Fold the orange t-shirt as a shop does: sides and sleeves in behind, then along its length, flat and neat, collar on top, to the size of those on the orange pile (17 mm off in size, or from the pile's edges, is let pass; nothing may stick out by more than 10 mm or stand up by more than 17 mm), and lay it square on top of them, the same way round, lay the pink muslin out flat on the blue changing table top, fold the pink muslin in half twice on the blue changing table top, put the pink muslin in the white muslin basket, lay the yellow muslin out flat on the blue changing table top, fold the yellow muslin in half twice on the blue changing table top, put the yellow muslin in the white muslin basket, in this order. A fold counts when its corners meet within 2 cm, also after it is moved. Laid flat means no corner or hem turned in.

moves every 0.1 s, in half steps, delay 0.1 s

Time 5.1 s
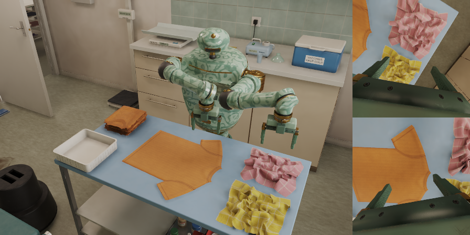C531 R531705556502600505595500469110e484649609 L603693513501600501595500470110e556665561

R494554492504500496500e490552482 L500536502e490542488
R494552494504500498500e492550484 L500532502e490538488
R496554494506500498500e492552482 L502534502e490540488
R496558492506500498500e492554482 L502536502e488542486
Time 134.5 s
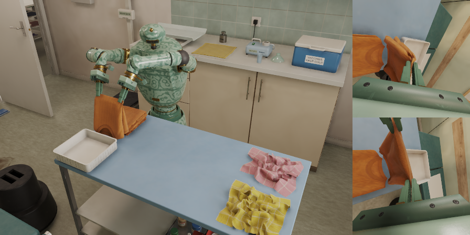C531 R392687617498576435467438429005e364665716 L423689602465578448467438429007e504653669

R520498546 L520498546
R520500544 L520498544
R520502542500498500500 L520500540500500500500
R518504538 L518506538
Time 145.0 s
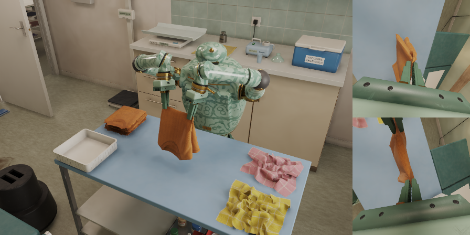C531 R486674557503592461444470423005e450650637 L513676537473595481443469424007e592644571

B513530497
B512528497
B511524497
B510522497
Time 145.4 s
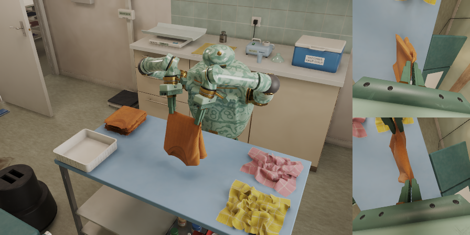C531 R493674546503592461443470424005e458650627 L521676526473595482443469424007e600644560

B509519498
B507516498
B506513499
B504511499
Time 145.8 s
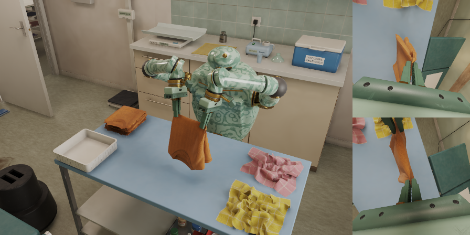C531 R498674540503592461442470424005e463650620 L525676519473595482442469425007e605644552

B503507499
B502504499
hold
hold
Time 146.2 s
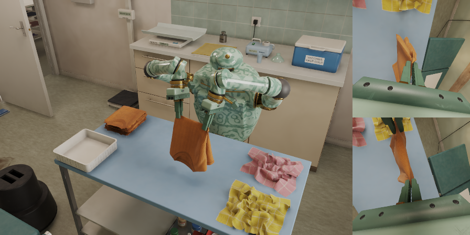C531 R500674537502592461442470424005e466650618 L527675517473595482442469425007e607644549

hold
hold
hold
hold
hold
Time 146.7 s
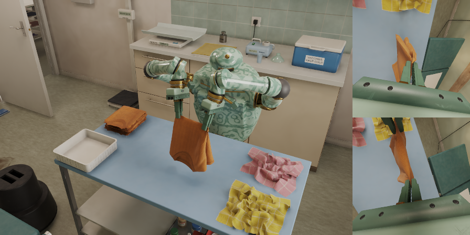C531 R500674537503592461442470424005e466650618 L527675517473595482442469425007e607644549

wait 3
R508498506500506500500 L504500500502506500500
R516498512500512498500 L510500498502510498500
R524498514502516498500 L512500498502514498500
R524500514504516498500 L512498500502516498500
R526502514504516496500 L512500500502516498500
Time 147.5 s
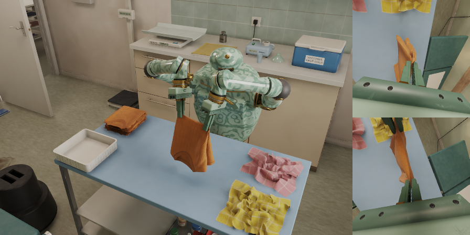C531 R503673539500592461437470429005e466649618 L528676516473595485437471428007e608645549

R528502514502518496500 L512500498502518498500
R528500514502518496500 L512500500504518496500
R530500516504520496500 L512500500504520496500
R532502516504520496500 L512502500502520496500
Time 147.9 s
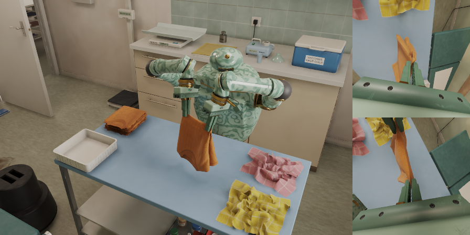C531 R509674542498593464426474438005e470647617 L531676516474596491426474438007e608646548

R534502514502522496500 L514502500502522496500
R534502514502522496500 L514502502502522496500
R536504516504522496500 L514504502502522496500
R538504516504524496500 L514504502502524496500
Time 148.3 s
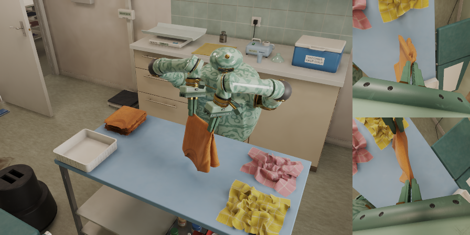C531 R515675544495594466418477448005e473646615 L533677516475597496418477448007e609646548

R540504516502526494500 L514504502502524496500
R542504516502526494500 L514504504502526494500
R544504516502526494500 L514504504502526494500
R546504516502528494500 L514504506502526494500
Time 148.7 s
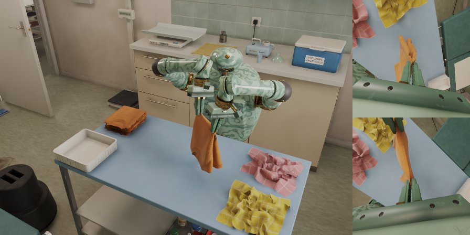C531 R523676548492595469409481464005e477645613 L536678516478598502409481463006e609646548

R548504514502528494500 L516504506502528494500
R550506512502528494500 L518504506500528494500
R554506512502528494500 L520506506500528494500
R556508510500530494500 L522508506500530494500
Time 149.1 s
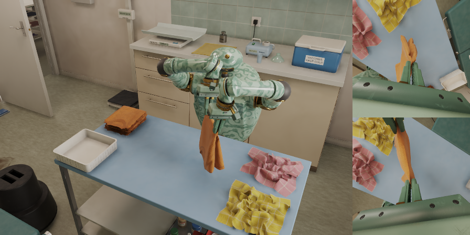C531 R533677550490596472403485483005e485644610 L539679517484598508403485483006e608646548

R556508510500530492500 L520508506500530494500
R556510510500530492500 L520510510500530492500
R554510508500530492500 L518512512500530492490
R552512510498532494500 L516514516500532492500
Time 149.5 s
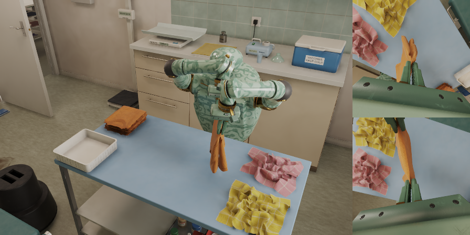C531 R545679552489596475401490505005e494644607 L544681518491599511401490504006e609646548

R548516510498532494500 L512514518498532494500
R542520512498532492500 L504518522498532494500
R536524514498534492500e520522482 L498524526498534494500
R526534516498532492500 L492534528498532492500
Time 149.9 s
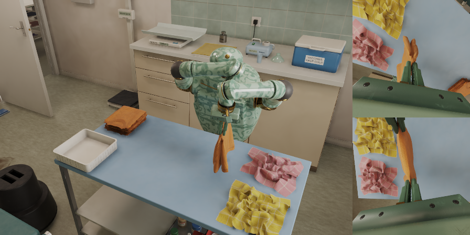C531 R555683554488596476404495528005e501646604 L546685522498599511404495527005e610645548

R516544518498528492500 L488544530496528492500
R498544518496516494500 L480544526496516494500
R480540518496506494500 L474540520498506494500
R466536520498502494500 L466536520498502494500
